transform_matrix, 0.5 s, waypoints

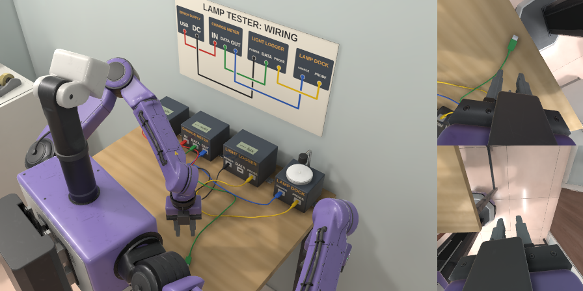R 404 -421 157, 0 0 -100, 29 -96 0, 26. L 287 -43 75, 0 1 -100, -77 64 1, 31. Base. Camera -199 -721 1104, 51 56 -65, 74 -67 0
right matrix: 0.957 0.289 -0.003 0.404 0.289 -0.957 -0.003 -0.421 -0.004 0.002 -1.000 0.157; gripper: 0.026
left matrix: -0.642 -0.766 -0.001 0.287 -0.766 0.642 0.010 -0.043 -0.007 0.007 -1.000 0.075; gripper: 0.031
base: 0.000 0.000 0.000

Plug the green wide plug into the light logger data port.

right matrix: 0.956 0.293 0.002 0.404 0.293 -0.956 0.002 -0.421 0.003 -0.001 -1.000 0.156
left matrix: -0.780 -0.626 -0.007 0.258 -0.626 0.780 0.005 -0.077 0.003 0.008 -1.000 0.073
base: 0.000 0.000 -0.001
